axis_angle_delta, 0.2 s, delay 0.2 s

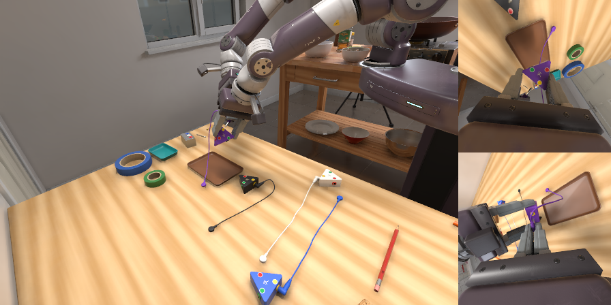R 587 -71 162, 18 66 -73, 34 -74 -58, 8. L 609 -31 137, 38 -32 -87, 93 14 35, 48. Camera 659 563 428, -8 -85 -52, -99 14 -7

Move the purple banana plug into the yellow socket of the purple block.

right position: 0.8 0.4 -0.1; rotation: -0.51 0.21 -0.83 0.9; gripper: 0.0
left position: 0.0 0.0 0.0; gripper: 3.8
